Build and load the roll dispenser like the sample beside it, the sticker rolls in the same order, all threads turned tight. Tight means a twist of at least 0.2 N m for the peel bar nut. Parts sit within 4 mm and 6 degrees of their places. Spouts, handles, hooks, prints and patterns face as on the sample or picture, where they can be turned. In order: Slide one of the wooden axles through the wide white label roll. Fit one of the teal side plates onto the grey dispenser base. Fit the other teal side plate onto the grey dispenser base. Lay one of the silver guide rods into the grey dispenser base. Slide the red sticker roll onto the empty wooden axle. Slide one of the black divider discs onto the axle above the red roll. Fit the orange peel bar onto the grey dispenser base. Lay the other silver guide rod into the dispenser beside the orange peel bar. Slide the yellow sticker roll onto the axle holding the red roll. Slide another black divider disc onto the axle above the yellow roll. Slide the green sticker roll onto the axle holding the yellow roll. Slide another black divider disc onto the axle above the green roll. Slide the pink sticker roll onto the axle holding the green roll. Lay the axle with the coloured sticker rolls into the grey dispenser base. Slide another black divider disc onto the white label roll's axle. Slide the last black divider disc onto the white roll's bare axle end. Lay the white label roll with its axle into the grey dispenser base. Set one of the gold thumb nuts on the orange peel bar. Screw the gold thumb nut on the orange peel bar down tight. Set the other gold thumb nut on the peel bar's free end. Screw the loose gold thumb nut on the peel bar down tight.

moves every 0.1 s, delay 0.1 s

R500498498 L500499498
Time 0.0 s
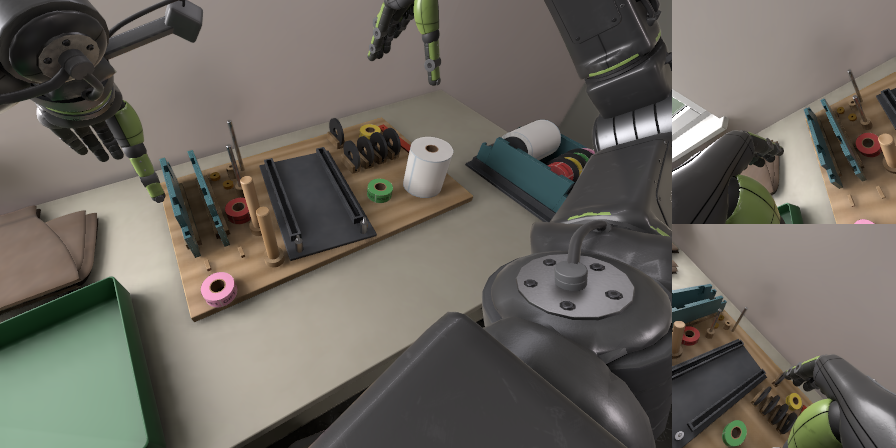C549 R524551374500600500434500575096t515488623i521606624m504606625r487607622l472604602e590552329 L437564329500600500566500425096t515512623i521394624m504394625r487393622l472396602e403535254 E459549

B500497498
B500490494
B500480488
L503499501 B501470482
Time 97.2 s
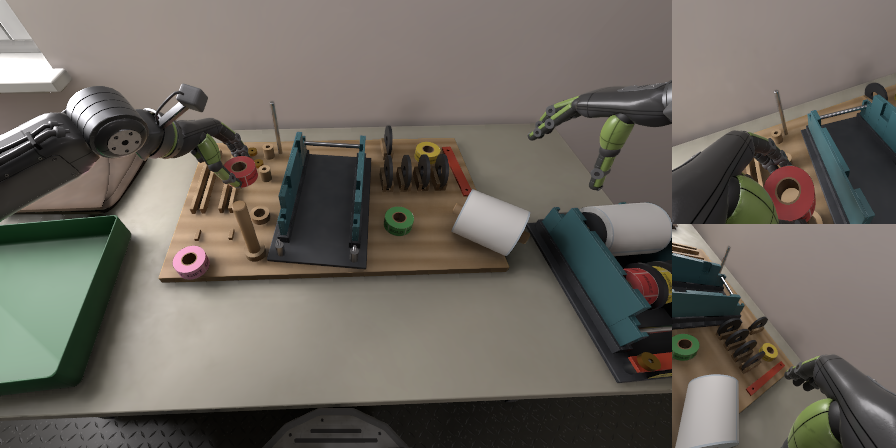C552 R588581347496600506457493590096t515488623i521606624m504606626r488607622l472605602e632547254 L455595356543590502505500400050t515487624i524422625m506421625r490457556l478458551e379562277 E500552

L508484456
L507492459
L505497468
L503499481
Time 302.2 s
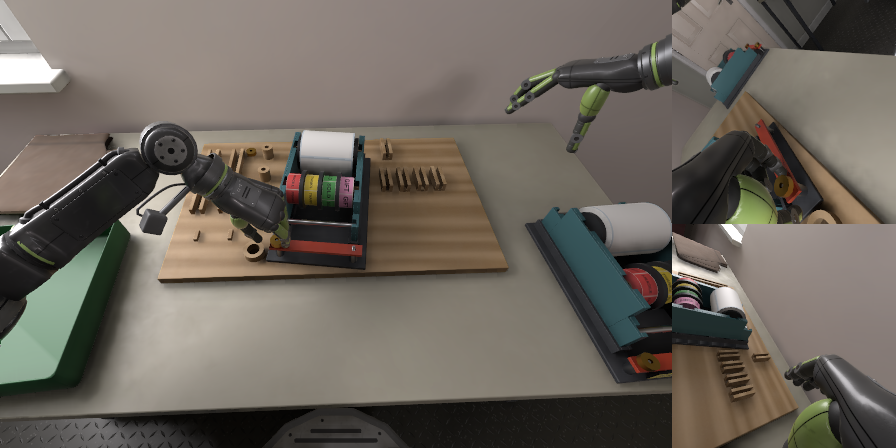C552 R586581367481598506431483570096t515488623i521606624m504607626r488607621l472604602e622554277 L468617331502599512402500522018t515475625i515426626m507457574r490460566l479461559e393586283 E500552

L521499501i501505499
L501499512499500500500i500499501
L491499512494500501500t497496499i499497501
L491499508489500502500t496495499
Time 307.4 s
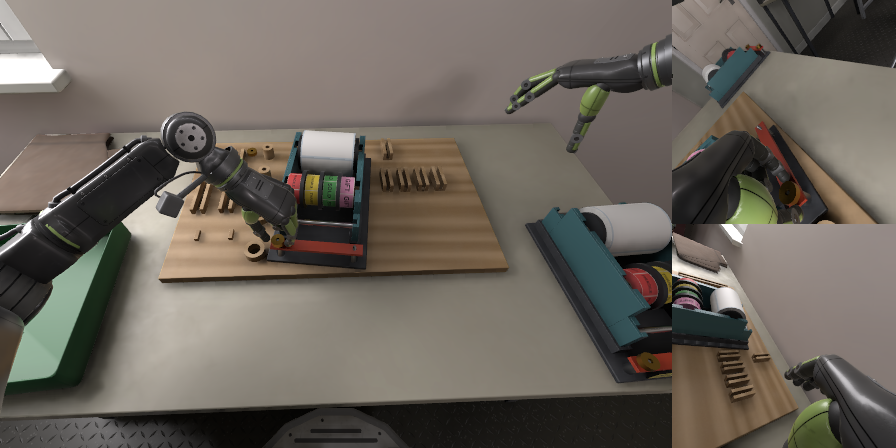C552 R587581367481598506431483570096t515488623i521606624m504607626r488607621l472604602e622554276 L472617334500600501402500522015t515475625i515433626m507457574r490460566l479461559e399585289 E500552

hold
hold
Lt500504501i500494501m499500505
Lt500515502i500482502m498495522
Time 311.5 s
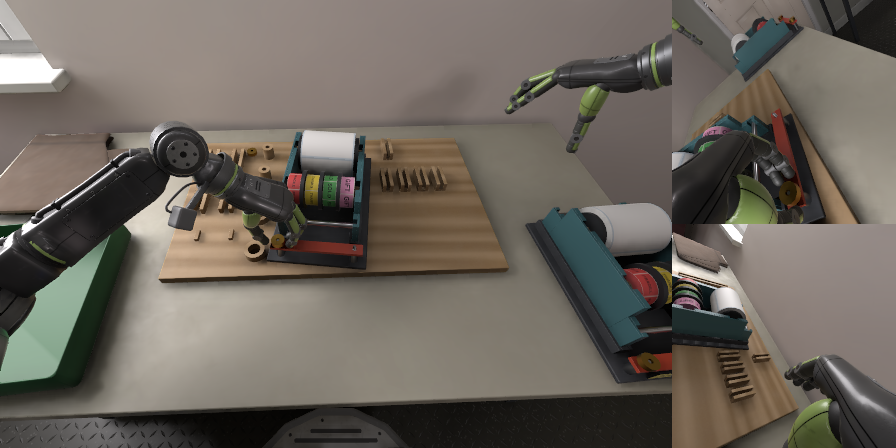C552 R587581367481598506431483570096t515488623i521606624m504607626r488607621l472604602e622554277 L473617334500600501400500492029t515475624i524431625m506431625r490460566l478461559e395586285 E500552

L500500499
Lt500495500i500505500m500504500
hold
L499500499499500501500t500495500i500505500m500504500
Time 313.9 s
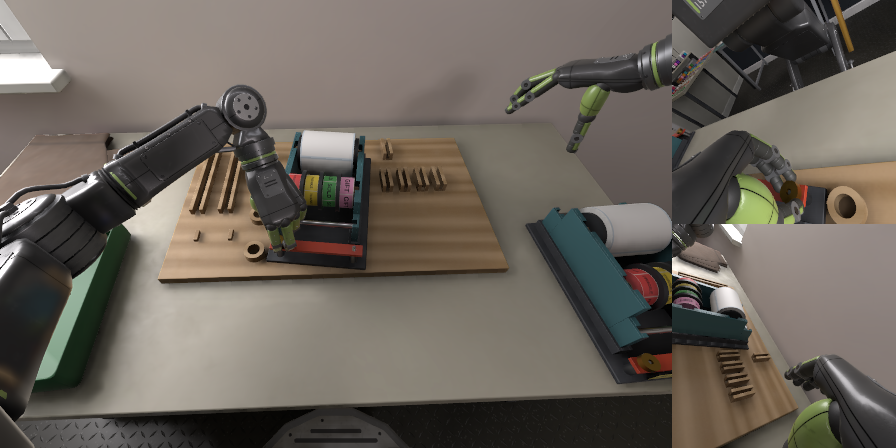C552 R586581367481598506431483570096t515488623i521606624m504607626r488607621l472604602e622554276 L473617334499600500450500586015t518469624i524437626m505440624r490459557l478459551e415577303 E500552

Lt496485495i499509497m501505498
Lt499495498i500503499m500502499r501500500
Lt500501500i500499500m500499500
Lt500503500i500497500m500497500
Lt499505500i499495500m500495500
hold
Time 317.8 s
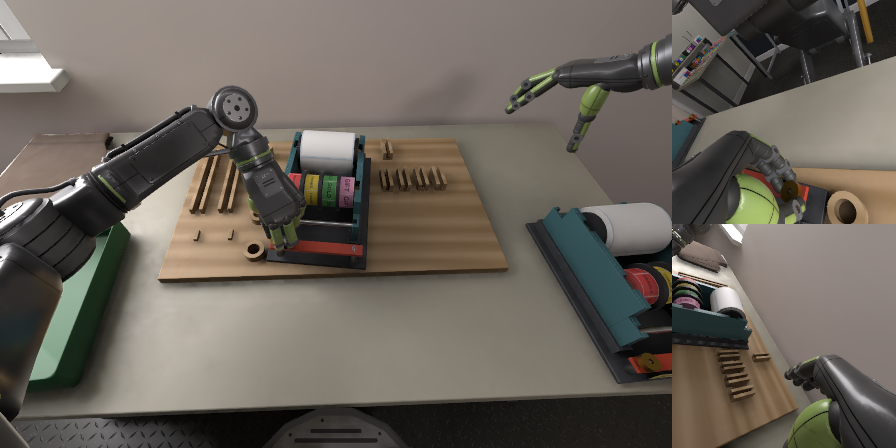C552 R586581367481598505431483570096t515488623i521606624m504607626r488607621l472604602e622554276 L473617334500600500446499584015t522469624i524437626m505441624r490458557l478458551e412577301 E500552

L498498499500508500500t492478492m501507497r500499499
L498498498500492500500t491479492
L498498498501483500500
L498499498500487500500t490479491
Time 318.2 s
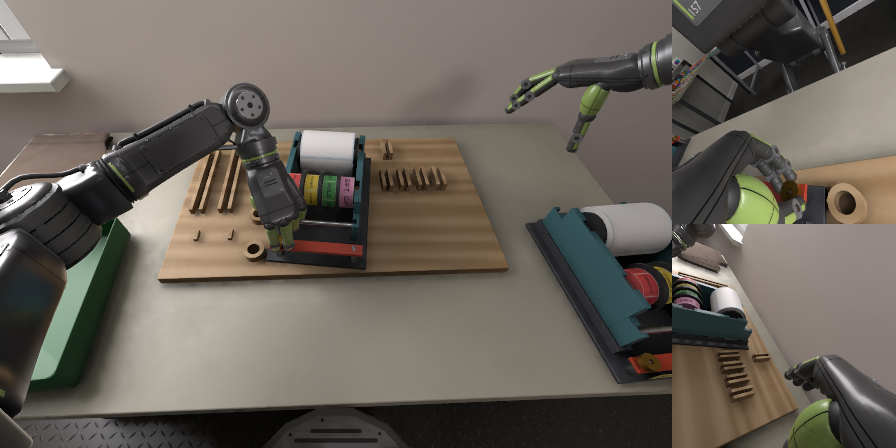C552 R586581367481598506431483570096t515488623i521606624m504607626r488607621l472604602e622554276 L473617334500600501448499585014t520468624i525438626m505440625r490457556l478458551e413573303 E500552

hold
hold
L499498499t496484495i498510497m500507497
L499498499501500499500t498494499i499503499m500503499
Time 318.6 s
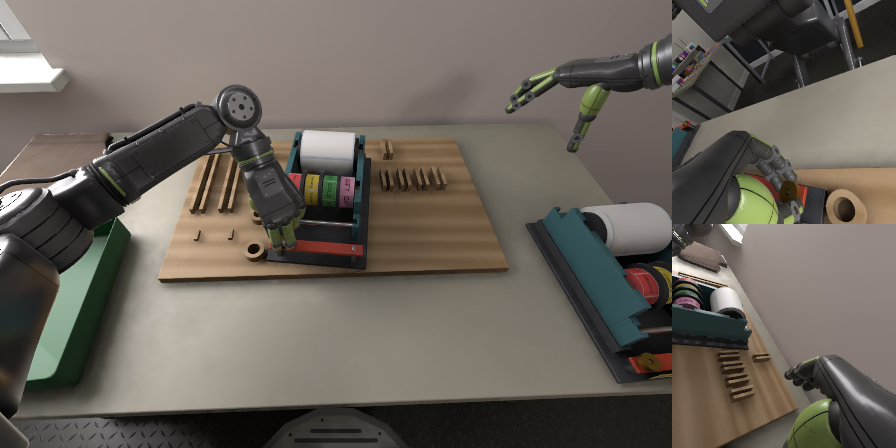C552 R587581367481598506431483570096t515488623i521606624m504607626r488607621l472604602e622554276 L473617334499600500444500583015t518469624i524438625m505439625r490457556l478458551e412574302 E500552

Lt500501500i500499500m500499500
L499498499t500503500i500497500m500497500
Lt499505500i500495500m500494500
L499498499500497500500t497505500i499494500m501493500r500500503l500502504
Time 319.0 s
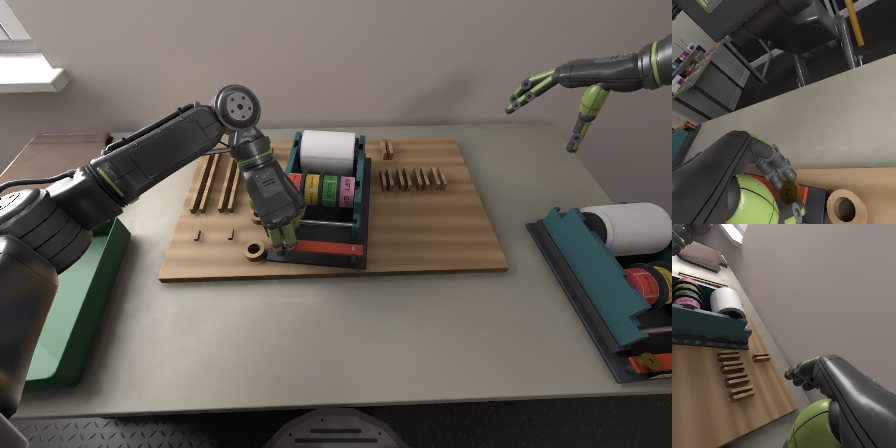C552 R587581367481598506431483570096t515488623i521606624m504607626r488607621l472604602e622554276 L473617334500600501444500583022t519472624i525435626m505436625r490457556l478458551e412574302 E500552

L499499499500484500500t497503500i499496500r500501504l500501503
L499500499500469500500t497501500m501498500r500502507l501502506e477502487
L499500499500463499500r500501504l501501504
L498499499500461499500r500500504l500500503
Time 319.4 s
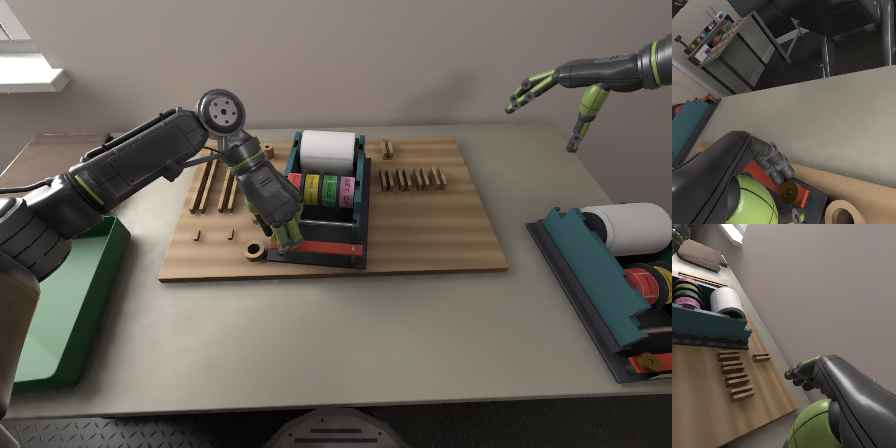C552 R586581367481598506431483570096t515488623i521606624m504607626r488607621l472604602e622554276 L473617334500600501417499556029t516475624i524431626m506431625r490459562l479461557e403575297 E500552

L499499499500461499500r500500502l500500502
L499499499500464499500r500500502
L499499498500478499500r500500502
Lr500500502l501500501
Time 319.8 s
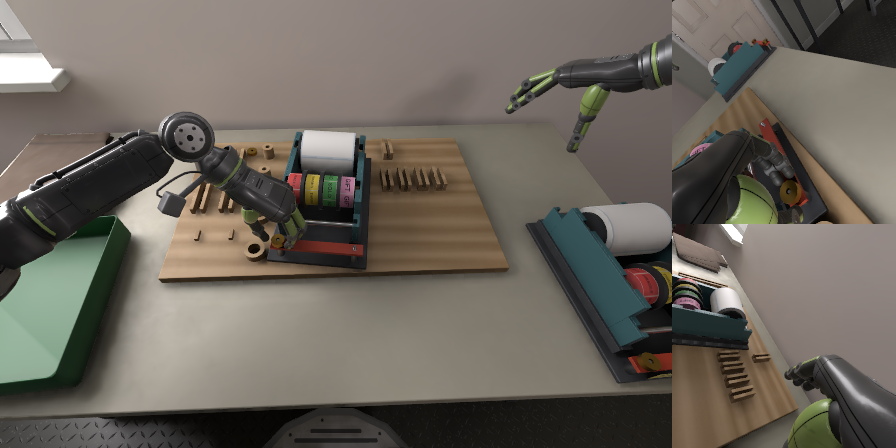C552 R587581367481598506431483570096t515488623i521606624m504607626r488607621l472604602e623554277 L472617334500600501401500511029t515475624i524431626m506431625r490459565l478461559e394576289 E500552

L500499499500499500500r500501501
Ll500500501
hold
Lt500496500i500506499m500505500
L499500499499500500500
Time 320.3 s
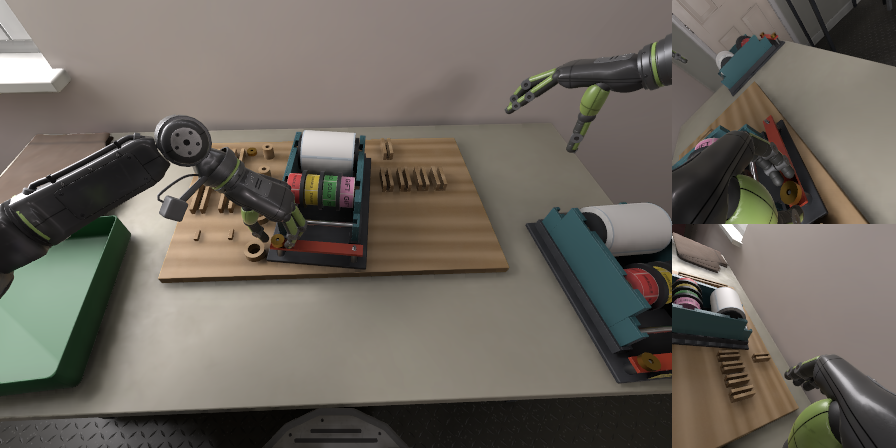C552 R587581367481598505431483570096t515488623i521606624m504607626r488607621l472604602e622554276 L473617334500600501401500510029t515475624i524431626m506431625r490460566l478461560e394576289 E500552

L500500499499500501500i500505500m500505500
Lt499497500i500504500m500505500
Lt499499500i500504500m500505500
Lt500501500i500501500m501500500
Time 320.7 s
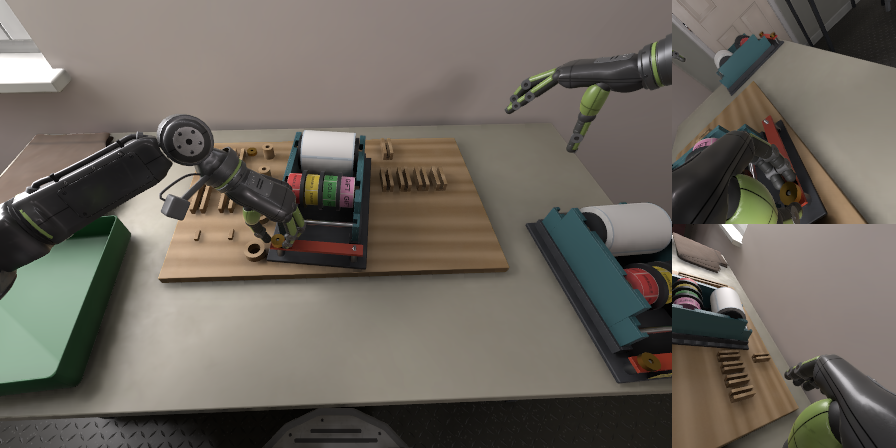C552 R587581367481598506431483570096t515488623i521606624m504607626r488607621l472604602e622554276 L473617334499600500401499510019t515472624i524437625m506437626r490460566l478461560e394576290 E500552

Lt501490498i499504499m500504498r500500499l501500499
Lt502479493i498509497m500509495r500500497l501500497
Lt503472489i498513495m499513494
Lt503474490r500500497l501500497
Lt503474490i498514495m499514494r500500497l501500497
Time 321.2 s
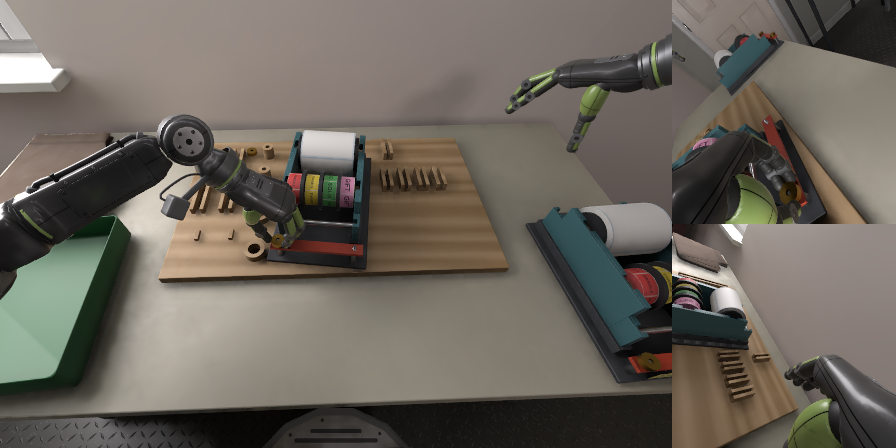C552 R587581367481598506431483570096t515488623i521606624m504607626r488607621l472604602e622554276 L473617334499600500401499510016t515469624i523438625m506438625r490460563l479461557e394576290 E500552

hold
Lr500500497l500500498
Lr500500497l500500498
L499499500500503500500
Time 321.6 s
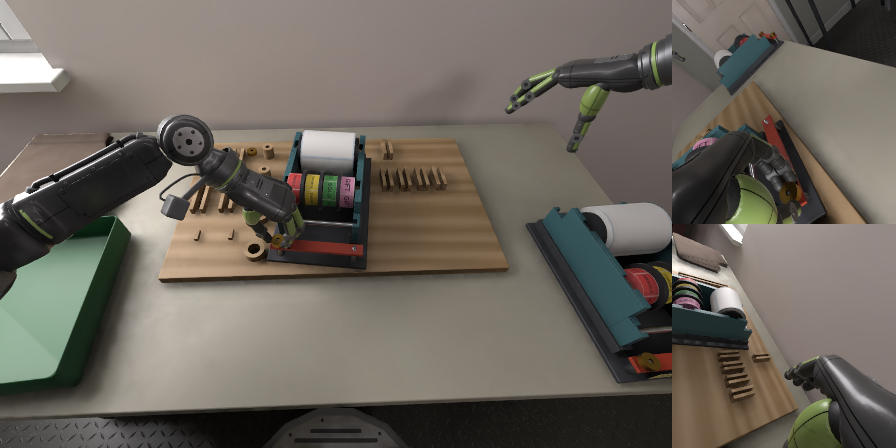C552 R587581367481598506431483570096t515488623i521606624m504607626r488607621l472604602e622554276 L473617334499600500401499510016t515469624i524439625m506438625r490460559l479461554e394576290 E500552

L499499500500518500500r500499498l500499498
L499499500500534500500
L500499499500542500500e529494524
L499499498500544500500t498474490m500511495r499499499l500499499
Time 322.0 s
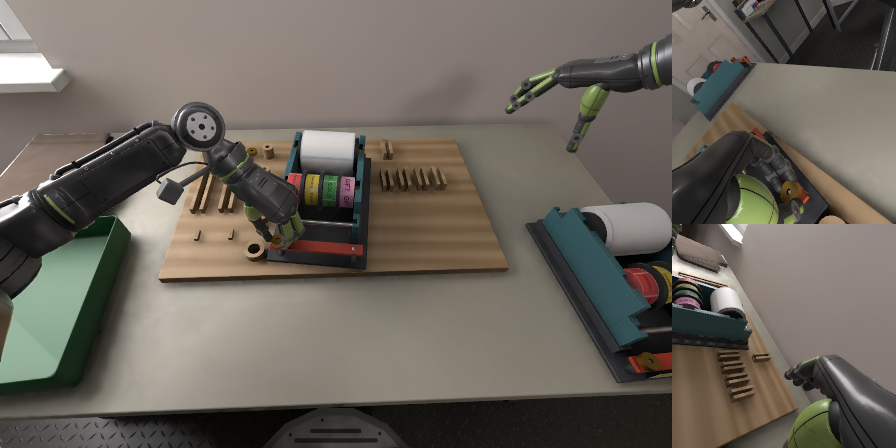C552 R587581367481598505431483570096t515488623i521606624m504607626r488607621l472604602e622554276 L473617334499600500413499550015t522469624i524437625m505441624r491459557l479460552e402575296 E500552

L499498498500544500500
L498498498500541500500t491476490i497516494r500499499l500499499
L499498498500526500500t488477490r500498499
L499498499500508500500
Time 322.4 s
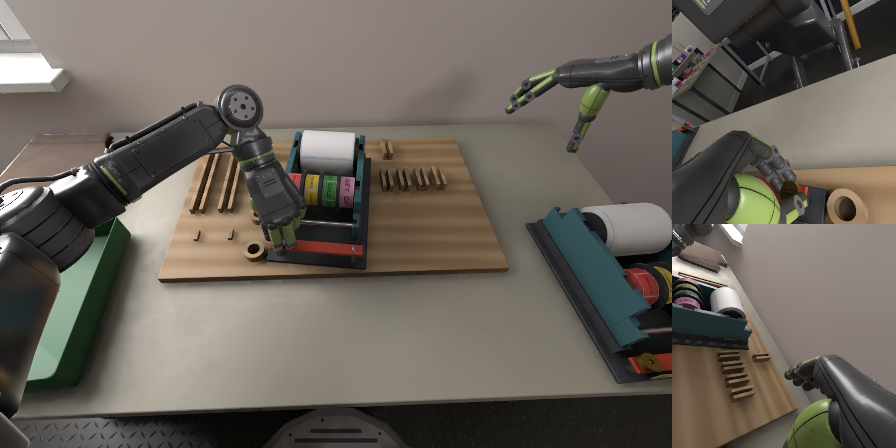C552 R586581367481598506431483570096t515488623i521606624m504607626r488607621l472604602e622554276 L473617334500600500451500587012t526466623i523438625m505441624r490458556l478459551e414573304 E500552

L498498499500492500500t485478491
L499498499500484500500
L499498499500488500500t484478491i499515495
hold
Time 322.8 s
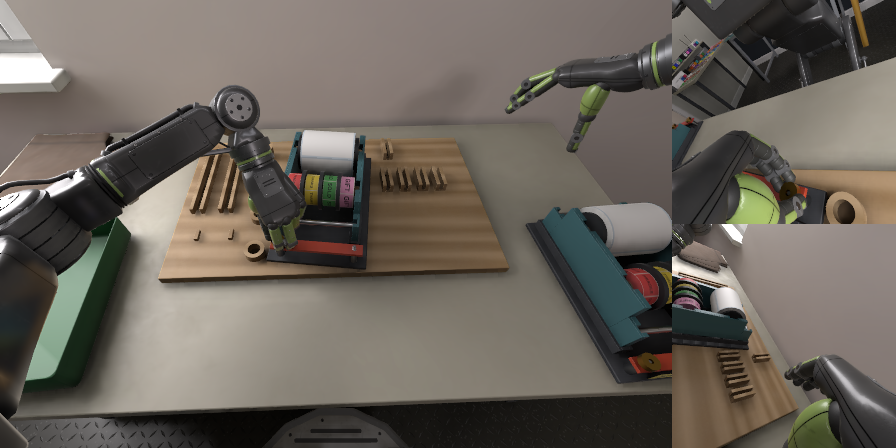C552 R587581367481598506431483570096t515488623i521606624m504607626r488607621l472604602e623554276 L473617334500600499439500579013t522467624i523438625m505439625r490457556l478458551e411574302 E500552

hold
Lt494482494i499510497m500509496
Lt496494498i499503499m500503499
Lt500501500i499499500m500499500
Lt499503500i499497500m500496500
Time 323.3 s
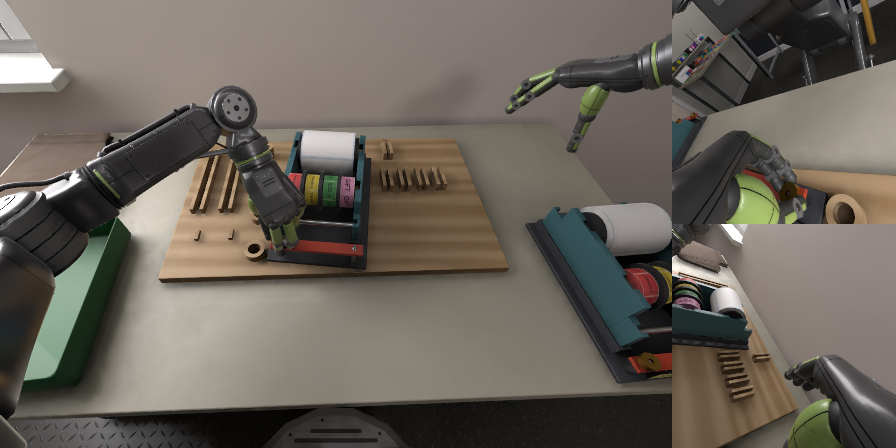C552 R587581367481598506431483570096t515488623i521606624m504607626r488607621l472604602e622554276 L473617334500600500438500579015t523469624i523437625m505439625r490457556l478458551e411574302 E500552

Lt499505500i500495500m500495500
Lt494506500i500494500m501493500r500500503l500500503
Lt493505500m501495500r500501504l500501503
Lt494502500i500498500r500502507l501502506
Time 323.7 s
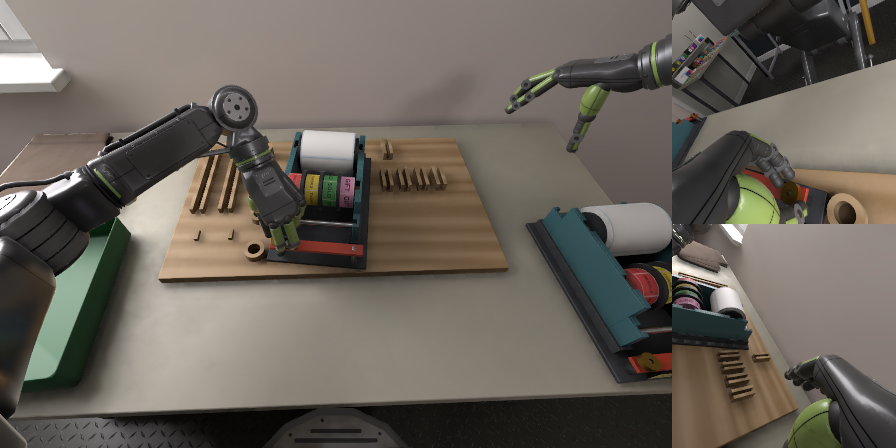C552 R587581367481598506431483570096t515488623i521606624m504607626r488607621l472604602e622554276 L473617334500600500438500579028t519475624i523431625m506431625r490458558l478459553e411574302 E500552

Lm501500500l500501504
Lr500500503l500500503
L499498499r500500502l500500502
L499492499r500500502
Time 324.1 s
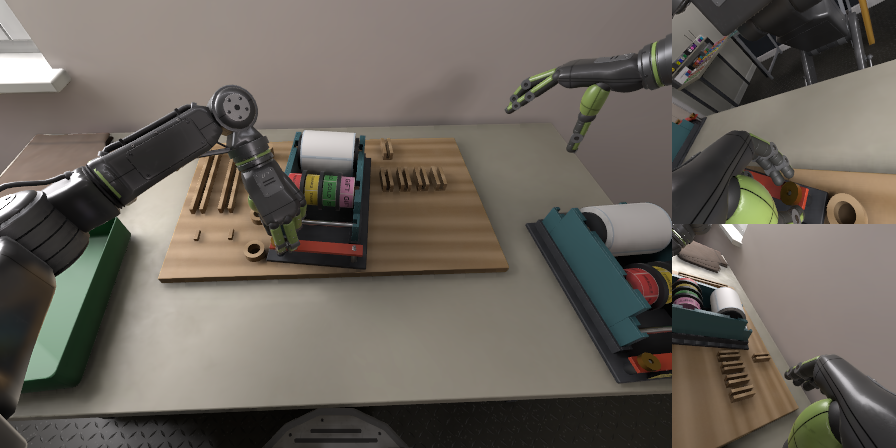C552 R587581367481598506431483570096t515488623i521606624m504607626r488607621l472604602e622554276 L473617334500600500439500579029t516475624i523431625m507431625r490459564l478460558e411574302 E500552

L499485499
L499482499l501500501e499489503
L499484499r500501501
L499490499l500501501
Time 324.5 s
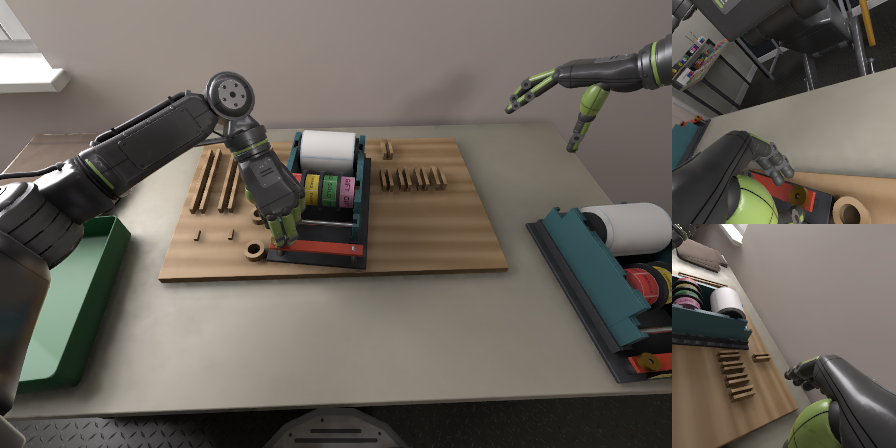C552 R587581367481598506431483570096t515488623i521606624m504607626r488607621l472604602e622554276 L473610334500600500438500579029t516475624i523431625m507431625r490459565l479460559e410571303 E500552

L499496499l500501501
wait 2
Lt499500500
Lt499504501i500495501m499503498
Lt499515502i498483502m499516487
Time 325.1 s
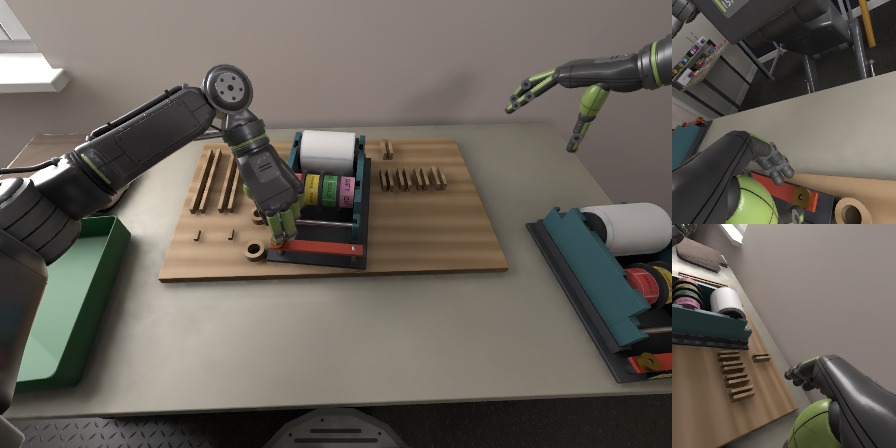C552 R587581367481598506431483570096t515488623i521606624m504607626r488607621l472604602e622554276 L473610334500600500439500579030t515476624i523430626m506432624r490460566l479461560e410570303 E500552

Lt500525502i496475501m499522470
Lt500531498i493472497m500520459
Lt500523497i494480496m501508468
Lt500513497m501501482
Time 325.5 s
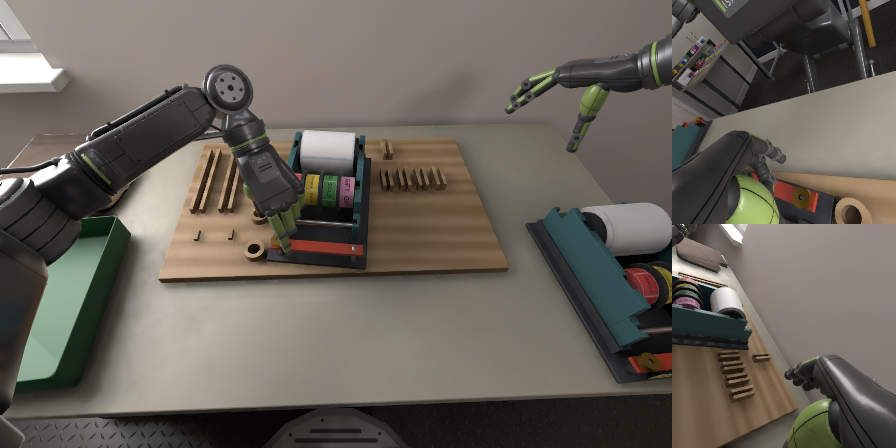C552 R587581367481598506431483570096t515488623i521606624m504607626r488607621l472604602e622554276 L473610334500600500439500579060t515504625i518402626m505456588r490460566l479461560e410570303 E500552

Lm500501492
Lm500501496
hold
Lm500500499
hold
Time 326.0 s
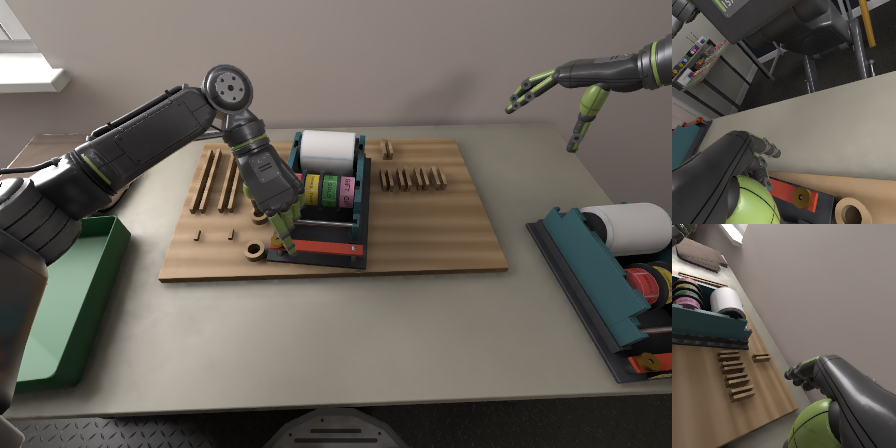C552 R587581367481598506431483570096t515488623i521606624m504607626r488607621l472604602e622554276 L473610334500600500439500579071t515512623i516395624m506457575r490460566l479461560e410570303 E500552

hold
L497496503499492499500t500490502i499517502
L494493507499484499500t500488502i499518502
L492492509498481499500t500487501i500515501
L493492509498481499500t500490500i500510500
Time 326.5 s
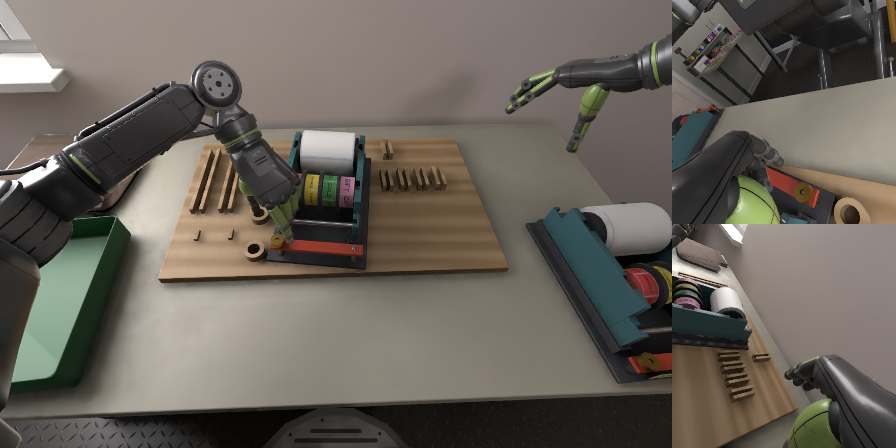C552 R587581367481598506431483570096t515488623i521606624m504607626r488607621l472604602e622554276 L471607336501600498425502566051t515501625i515412626m506457575r490460566l479461560e407570301 E500552

L493492509498482499500t500491500i500511500
L493493508498482499500t500490500i500511500
L493492509498482498500t500490500i500511500
L493492509498482498500t500491500i500506500
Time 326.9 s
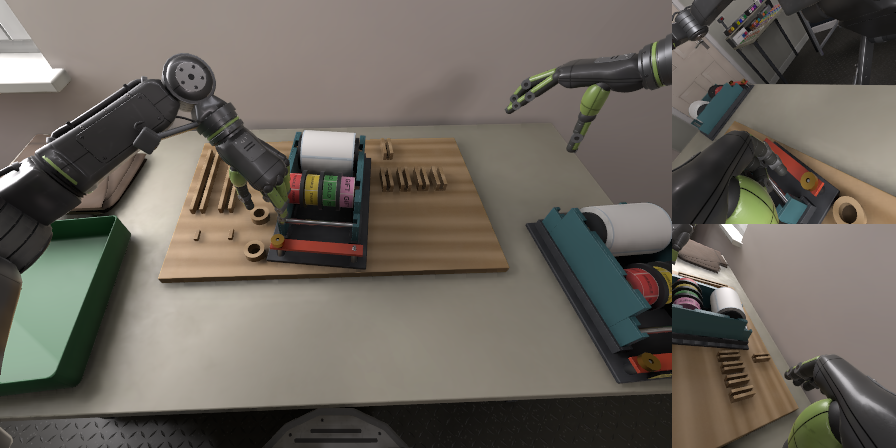C552 R587581367481598506431483570096t515488623i521606624m504607626r488607621l472604602e622554276 L469605341504600495410505543033t515489625i515425626m506457574r490460566l479461560e403570298 E500552

L493492509498481499500t500491500i500505500
L493492508498481499500t500491500e488495493
L493493508498482499500t500498499i500506499
L493493509498482499500t501490498i501513497m500500497r500499498l500499498
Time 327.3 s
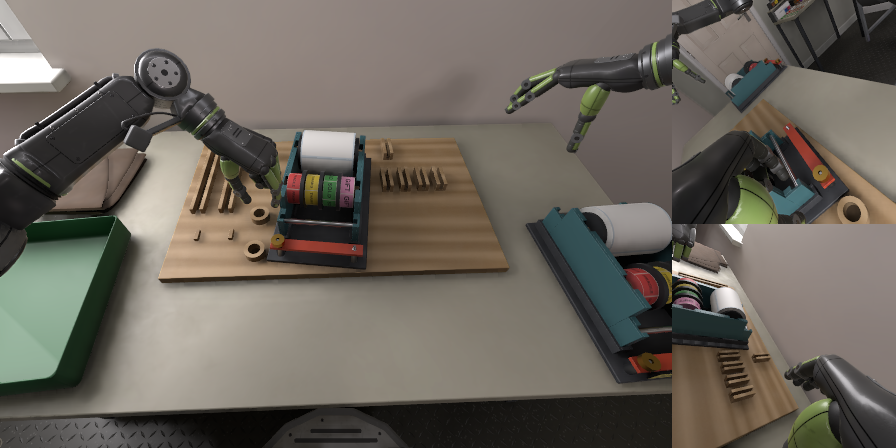C552 R587581367481598506431483570096t515488623i521606624m504607626r488607621l472604602e622554276 L466602345507600493402508516021t515479625i515430626m506457574r490460566l479461560e398569295 E500552

L493494510498482499500t500498500i500500499m500499500r500499500l501500500
L492494510499482499500i500496500m500500501r500500501
L492495510499482499500l500500501
L493495510498482498500
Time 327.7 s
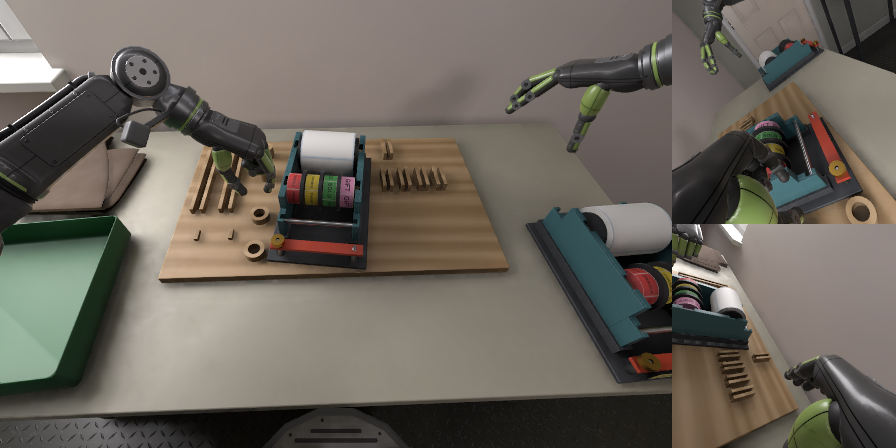C552 R587581367481598506431483570096t515488623i521606624m504607626r488607621l472604602e622554276 L463599349510599493401509488018t515477625i516431625m506457574r490460566l479461560e394568292 E500552

L493496512498482499500
L493497513498482499500
L493498513498481499500
L493499514498481499500
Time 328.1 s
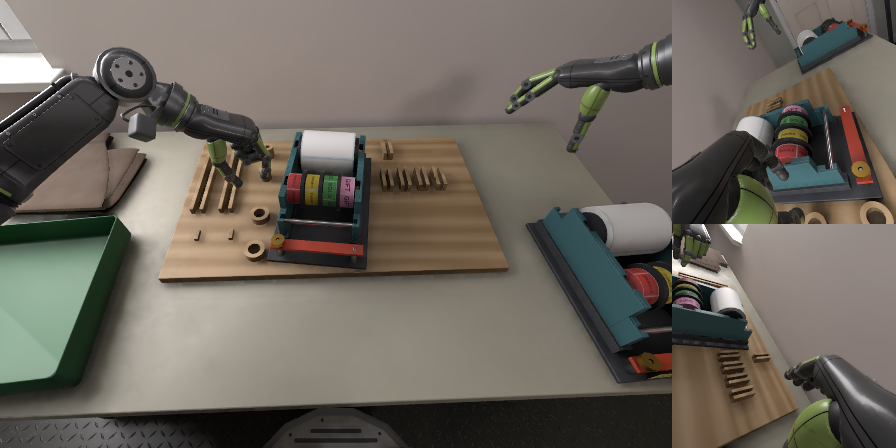C552 R587581367481598506431483570096t515488623i521606624m504607626r488607621l472604602e622554276 L460598355514599493408510461018t515477625i516430625m506457575r490460566l478461560e391567290 E500552

L493500515498482499500e496496497
L493501516498482499500
L493503518499482499500
L493505519499482499500
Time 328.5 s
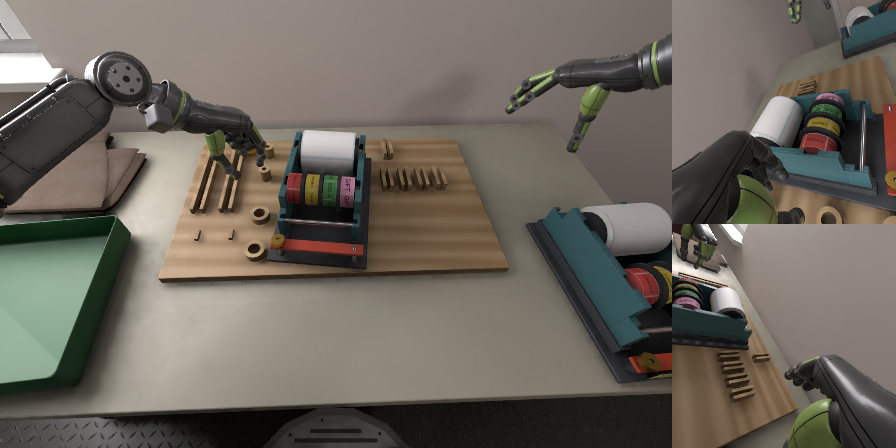C552 R587581367481598506431483570096t515488623i521606624m504607626r488607621l472604602e622554276 L458599363518598494423510437018t515477625i516430625m506457575r490460566l478461560e390566289 E500552

L493507520498482499500
L493508522498481499500
L493509523498481499500
L493510524498482499500
